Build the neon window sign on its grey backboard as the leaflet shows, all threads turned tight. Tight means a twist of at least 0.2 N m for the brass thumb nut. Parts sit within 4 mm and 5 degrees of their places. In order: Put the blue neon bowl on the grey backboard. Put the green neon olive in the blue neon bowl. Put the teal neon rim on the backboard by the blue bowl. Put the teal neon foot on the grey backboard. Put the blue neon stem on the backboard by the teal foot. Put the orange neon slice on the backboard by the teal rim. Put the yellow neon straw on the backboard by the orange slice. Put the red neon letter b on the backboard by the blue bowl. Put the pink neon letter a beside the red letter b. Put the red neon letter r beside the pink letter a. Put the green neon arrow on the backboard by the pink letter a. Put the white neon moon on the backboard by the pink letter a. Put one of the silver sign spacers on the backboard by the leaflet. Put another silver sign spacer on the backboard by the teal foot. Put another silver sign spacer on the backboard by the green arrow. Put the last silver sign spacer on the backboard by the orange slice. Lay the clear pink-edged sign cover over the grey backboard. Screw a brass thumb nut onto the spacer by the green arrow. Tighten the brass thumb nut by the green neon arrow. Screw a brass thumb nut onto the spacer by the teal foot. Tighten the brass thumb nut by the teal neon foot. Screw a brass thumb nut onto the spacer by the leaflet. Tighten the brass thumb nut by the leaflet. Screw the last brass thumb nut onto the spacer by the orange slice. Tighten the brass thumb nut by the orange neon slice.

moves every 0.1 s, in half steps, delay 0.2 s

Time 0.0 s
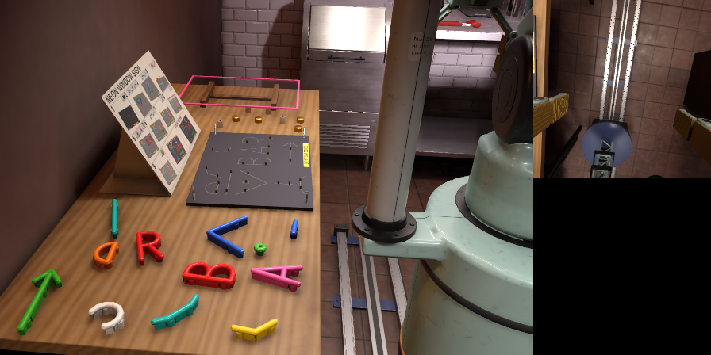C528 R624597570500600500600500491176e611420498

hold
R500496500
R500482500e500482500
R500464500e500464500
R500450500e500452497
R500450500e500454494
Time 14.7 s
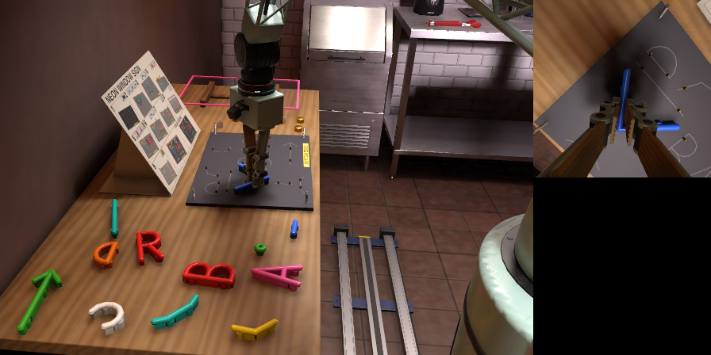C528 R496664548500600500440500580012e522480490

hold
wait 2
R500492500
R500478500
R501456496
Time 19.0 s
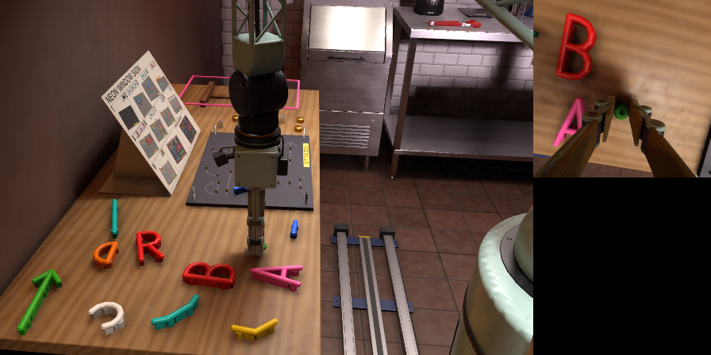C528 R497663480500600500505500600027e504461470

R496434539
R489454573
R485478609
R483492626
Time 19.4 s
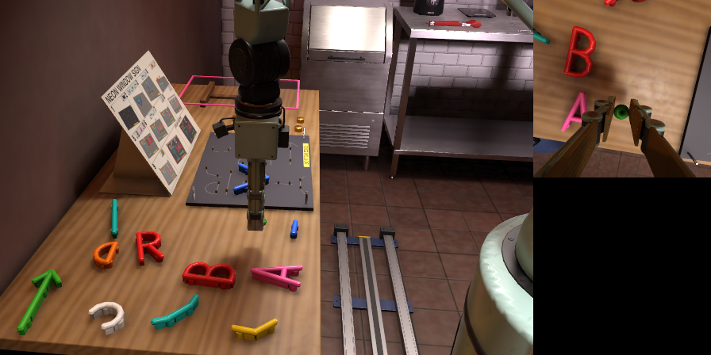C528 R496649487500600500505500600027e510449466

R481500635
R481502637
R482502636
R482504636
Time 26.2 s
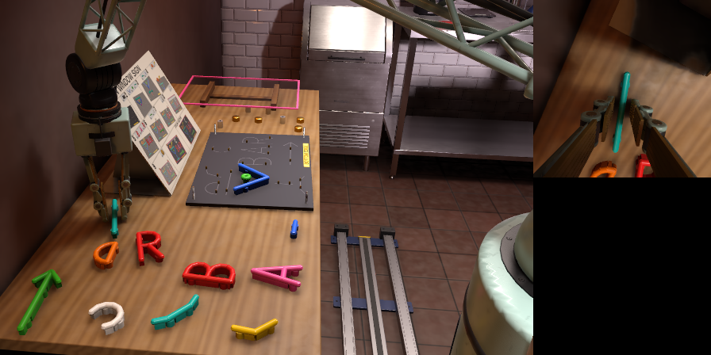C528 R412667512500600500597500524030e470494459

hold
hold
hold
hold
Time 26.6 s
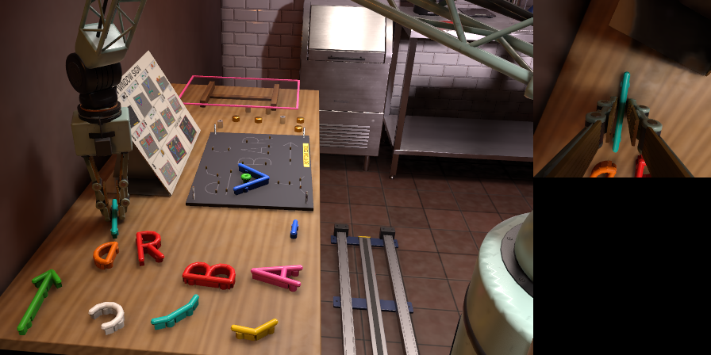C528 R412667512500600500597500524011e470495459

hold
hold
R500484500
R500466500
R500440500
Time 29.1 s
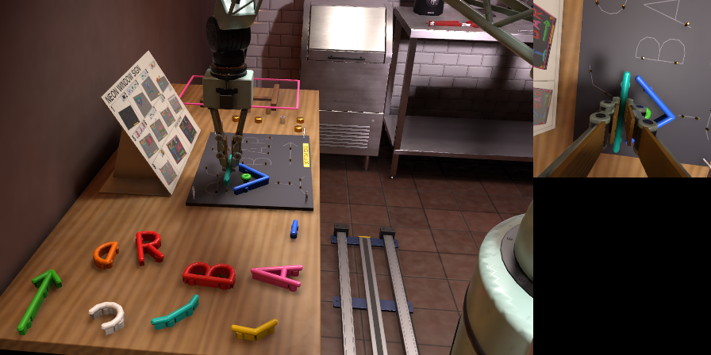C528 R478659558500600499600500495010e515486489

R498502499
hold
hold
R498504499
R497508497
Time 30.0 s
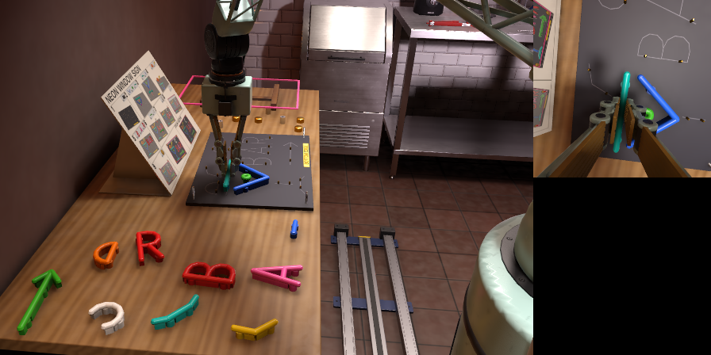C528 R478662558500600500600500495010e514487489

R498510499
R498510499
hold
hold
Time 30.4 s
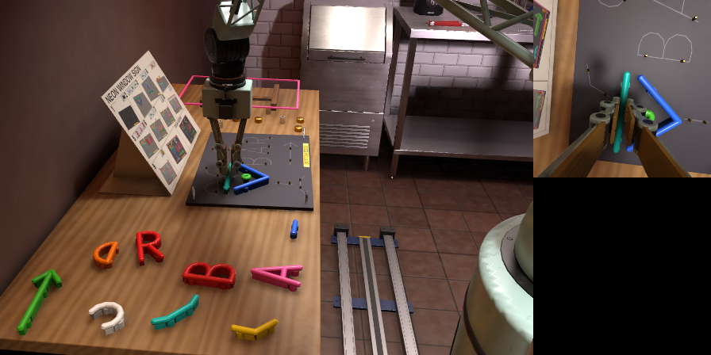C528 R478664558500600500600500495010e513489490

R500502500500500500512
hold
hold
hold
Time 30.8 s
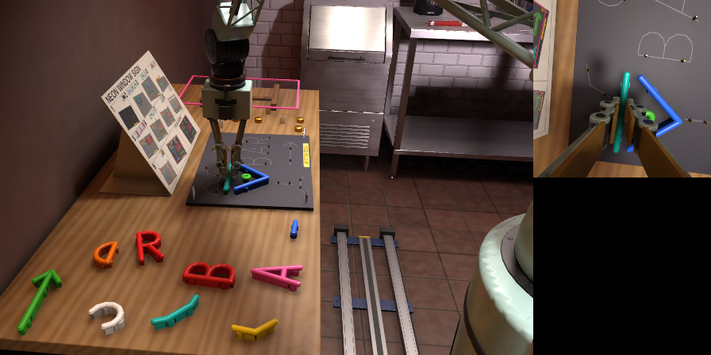C528 R478664558500600500600500495014e513490490

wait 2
R500498500
R500486500
R498468499
R500444494500496500500
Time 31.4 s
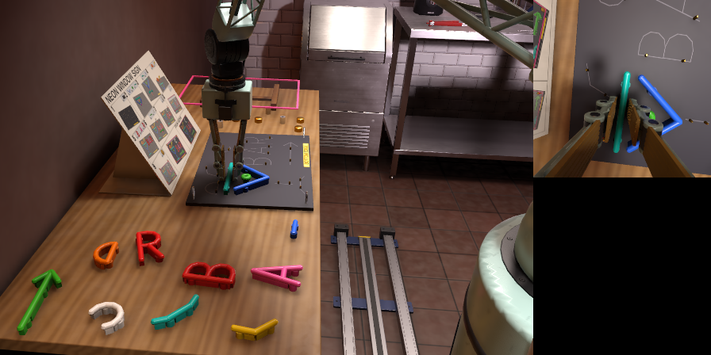C528 R478664558500600500600500495022e513490490

R498432485500490500500
R495448451500474500500
R489472419498458499500
R487490393498444499500
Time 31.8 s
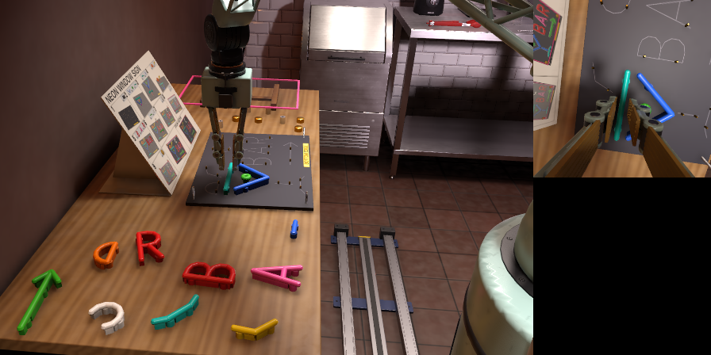C528 R478654556500600501600500498022e514480487

R486496379497436497500
R487498372497432497500
R484500369496432499503
R485500371496432499500
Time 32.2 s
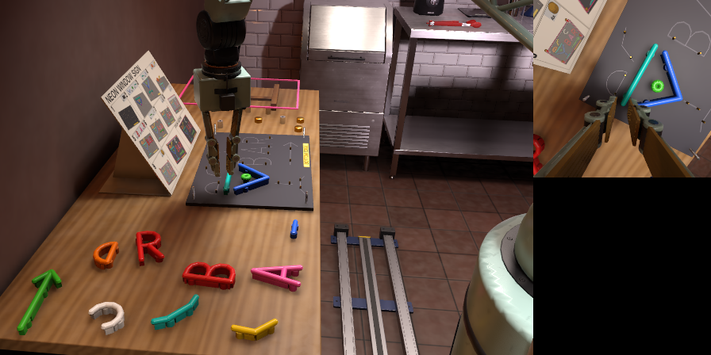C528 R475650536499600502593500536022e509467478

R487500372496432499504
R484502372494432498500
R487500372495432496500
R486500373497432497500
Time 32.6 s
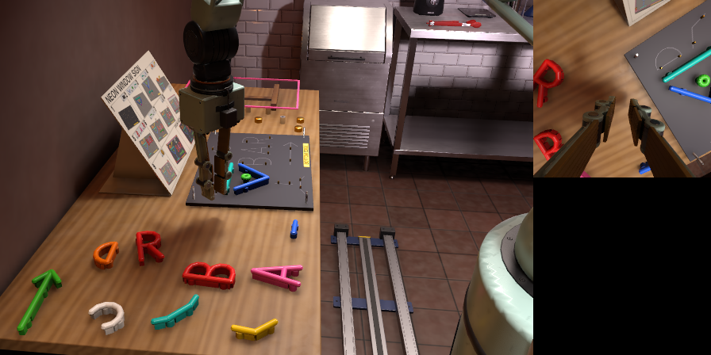C528 R472650508499600502564499577026e502458467

R486500373496432499500
R486502373494434498500
R486502373494434498503
R487500372496432499500
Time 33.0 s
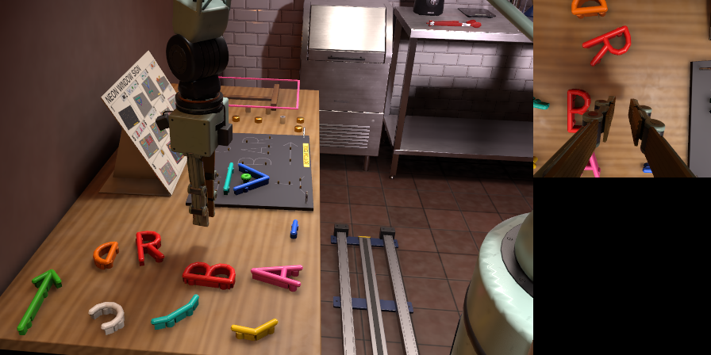C528 R469650481499600502519498598026e492452455

R487500372496432499500
R486502373497432497500
R486504379497436497500
R490514399497446497500
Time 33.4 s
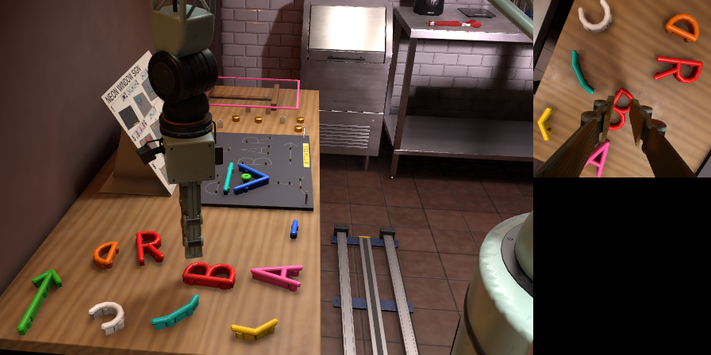C528 R466650454499600501469499595029e481449440

R492530421498458499500
R495542454498476499500
R500544479498490499500
R503528497
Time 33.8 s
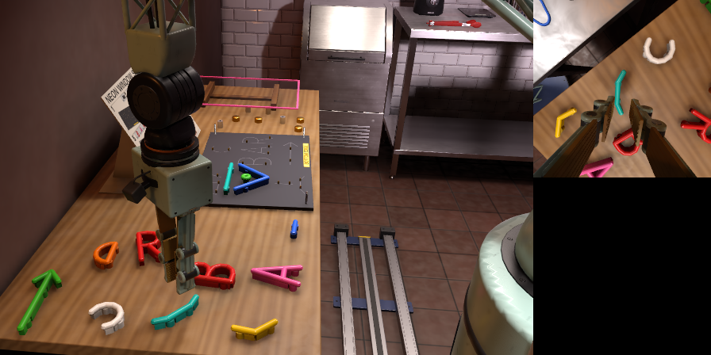C528 R462654431499600500433499574029e468452426

R503512500
hold
hold
hold
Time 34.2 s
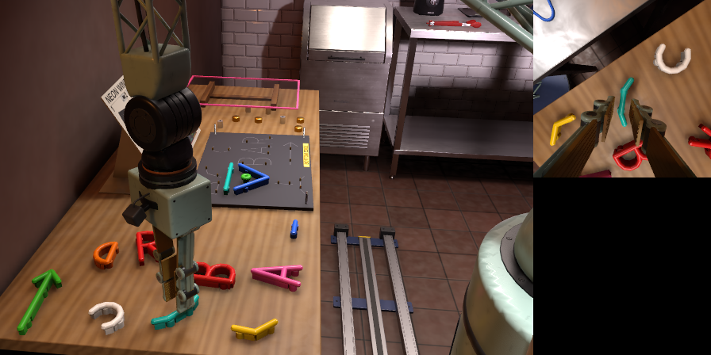C528 R463658430500600500431500572029e466456428

hold
R499514502
R496528502
R499538502
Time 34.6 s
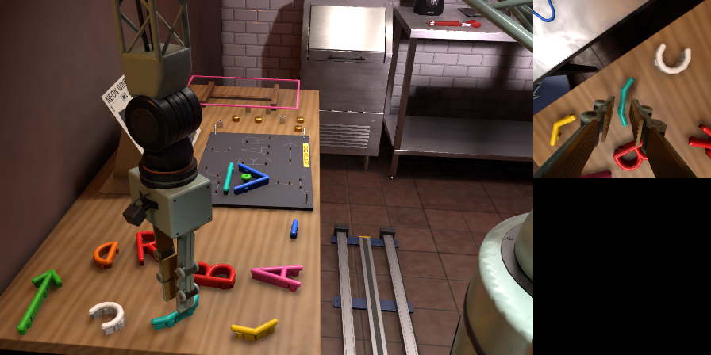C528 R463658430500600500431500572029e466457428

R500536500
R500522500
hold
hold
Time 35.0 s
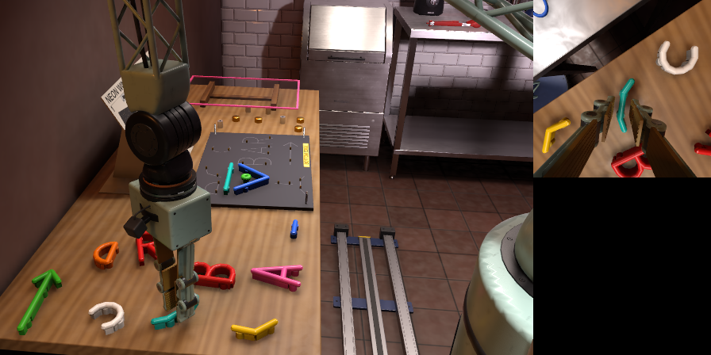C528 R462665430500600500431500572029e463463430

R500500500500500500470
hold
hold
hold
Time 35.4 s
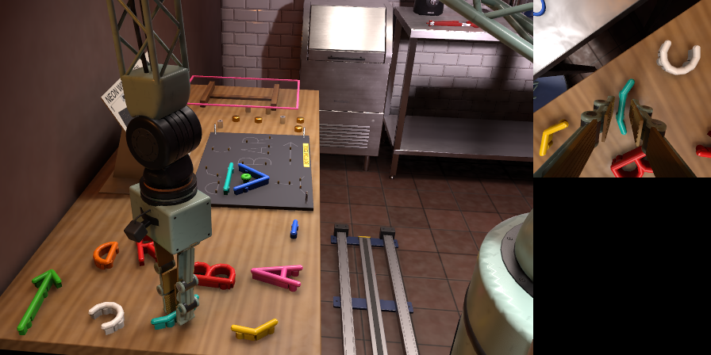C528 R462666430500600500431500572029e463464430

hold
hold
hold
hold
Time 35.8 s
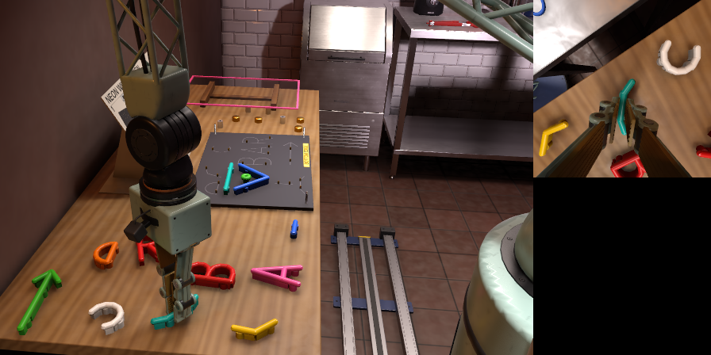C528 R462666430500600500431500572011e463464430

R500484500
R500466500
R503442500
R503428505500504500500
R515432526498516499500
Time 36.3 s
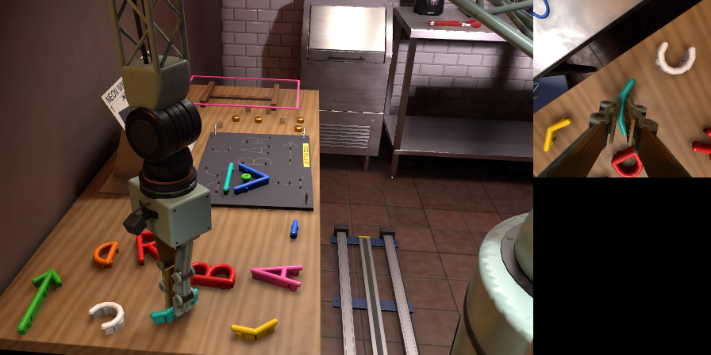C528 R462661430500600500431500572011e464460429

R526448552498528499500
R542476582498544499500
R552492604498558499500
R559500615500564500500
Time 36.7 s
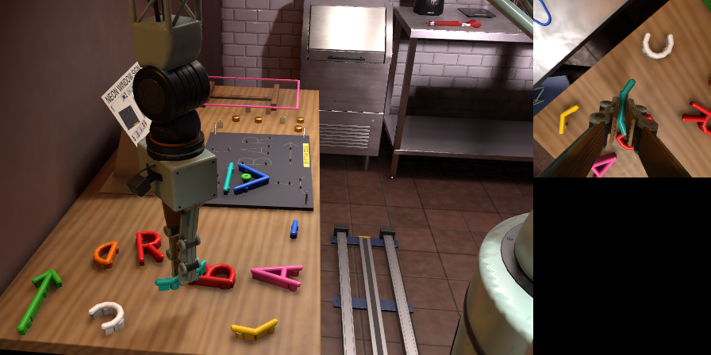C528 R466649437500600500442500582011e474447429

R559502618500564500500
R562502618502564501500
R563502619503564500500
R563502616504564498500
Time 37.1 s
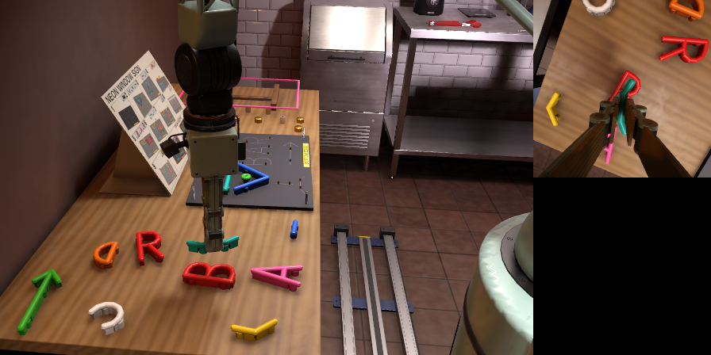C528 R480648464499600498492502600011e493447452

R565502617503564497500
R563502619503564497500
R562502618504564498500
R561502619504564498500
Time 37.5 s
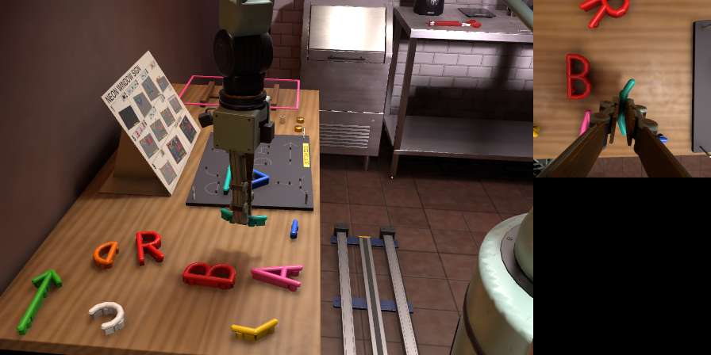C528 R491648486499600498533502595011e506449463

R562500620504564498500
R562500618504564498500
R562502618504566498500
R560502616504564498500
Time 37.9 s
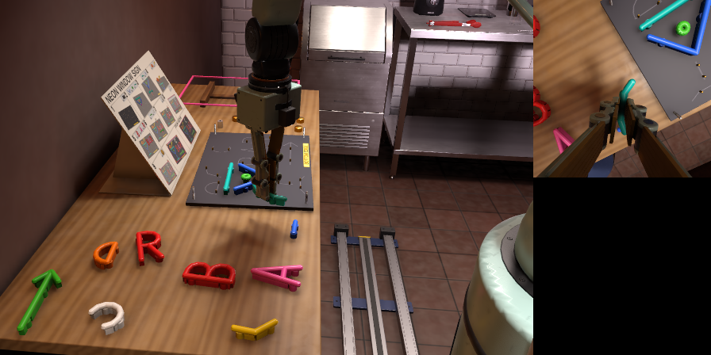C528 R506648514499600498577502564011e525453478

R559502618503564497500
R559500618504564495500
R556506610505560497500
R544522589507548498500
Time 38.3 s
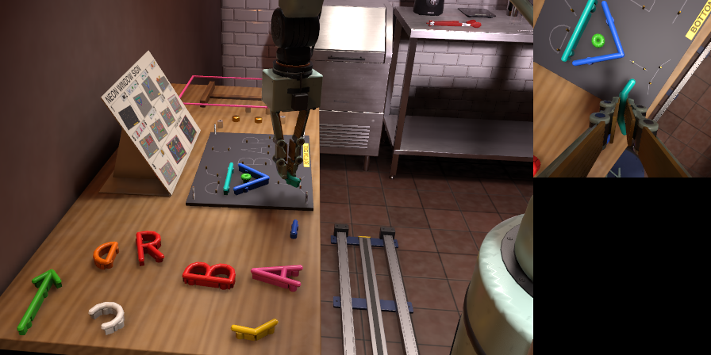C528 R517648535499600497596502527011e535458485

R531540562506534500500
R516550533506518500500
R505544510
R497528500
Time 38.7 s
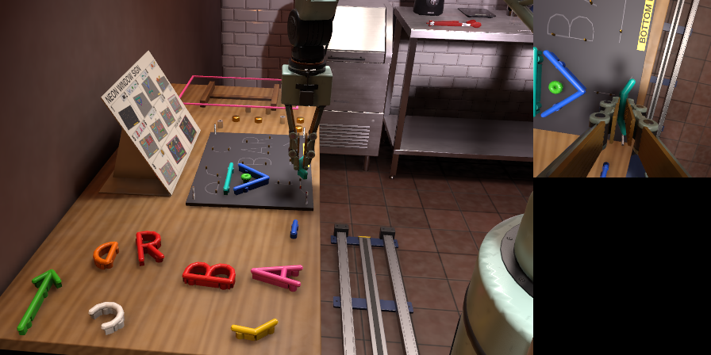C528 R526655553499600498600501495011e544470494

R497516497
hold
R498502499
hold
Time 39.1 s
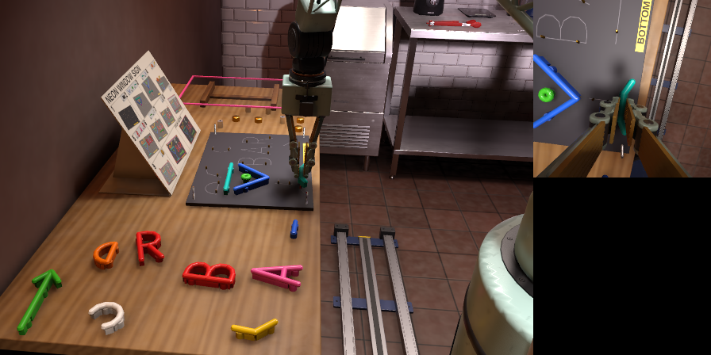C528 R526659553500600500600500495011e543473495

hold
R498502499
R500504497
R500508497
R500510500
R499512502
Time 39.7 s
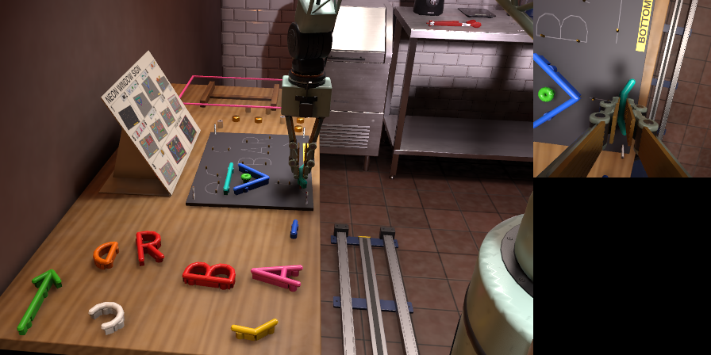C528 R526660552500600500600500495011e543473495

R500512500
R500510500
R500508500
R500506500
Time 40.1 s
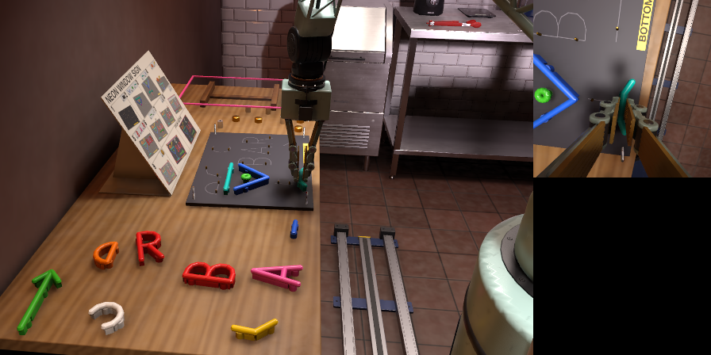C528 R526662552500600500600500495011e543475496

hold
hold
hold
R500500500500500500510
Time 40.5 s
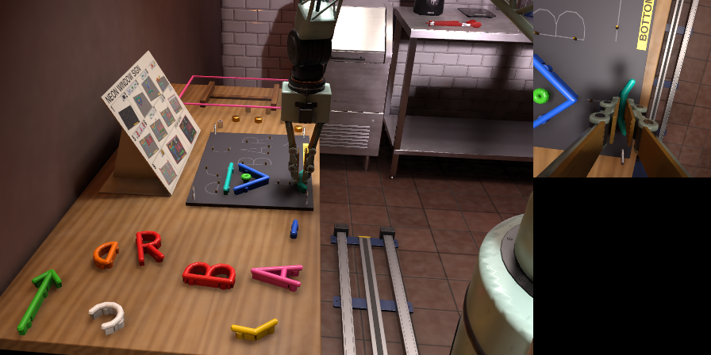C528 R526663552499600500600500495011e543476497

R500500500500500500508
hold
hold
hold
hold
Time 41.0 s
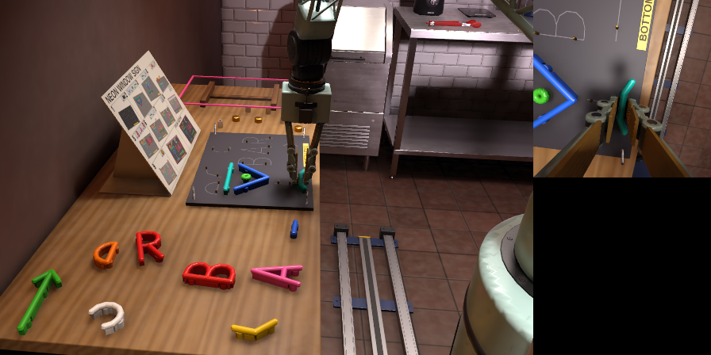C528 R526663552499600500600501495019e543476497

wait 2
R500492500
R500478500
R500458494
R499438483
R494440455498502499504
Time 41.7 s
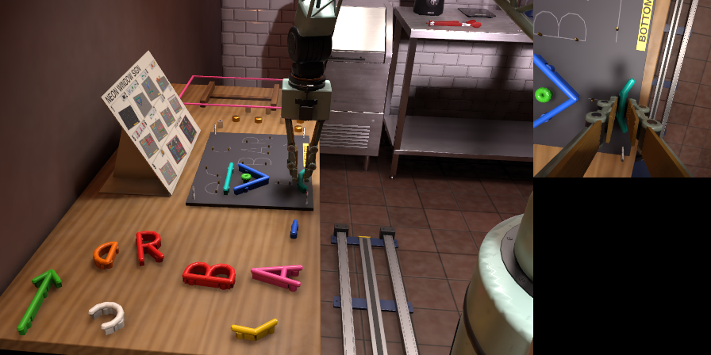C528 R526660552499600500600501495019e543474496

R489464416498504499500
R485490389498506499508
R484498375498508499500
R484498372496508499504
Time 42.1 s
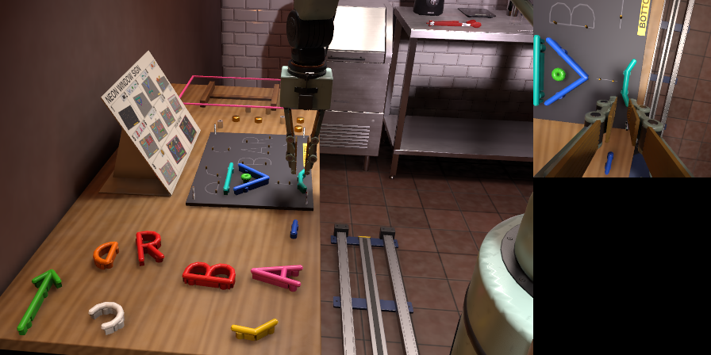C528 R524651540499600501600501493026e542462489

R484500372496506499500
R486508382496506499500
R489522394496506499503
R492536427
